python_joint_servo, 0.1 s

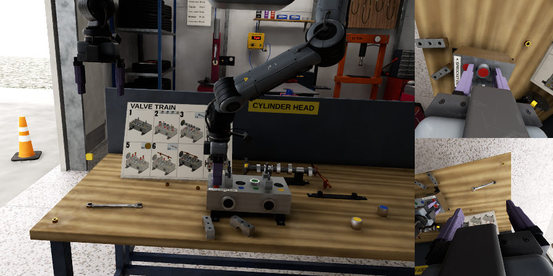R joints -46 114 6 128 -46 -10 135, 294 -397 369, 0 0 -100, 0 -100 0, 94. L joints 39 -5 -110 67 -54 -40 68, 208 -75 99, 0 0 -100, -100 -1 0, 44. Torso joints 716. Base. Camera 1118 -81 495, -96 -3 -28, -5 100 4
right.servo_j([-0.806, 1.991, 0.108, 2.234, -0.800, -0.177, 2.360])
right.gripper.move(0.094)
left.servo_j([0.687, -0.082, -1.914, 1.172, -0.949, -0.706, 1.189])
left.gripper.move(0.044)
torso.move(0.716)
base.move(0.000, 0.000, 0.000)

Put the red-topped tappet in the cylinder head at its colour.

left.servo_j([0.687, -0.082, -1.913, 1.172, -0.951, -0.706, 1.190])
left.gripper.move(0.051)
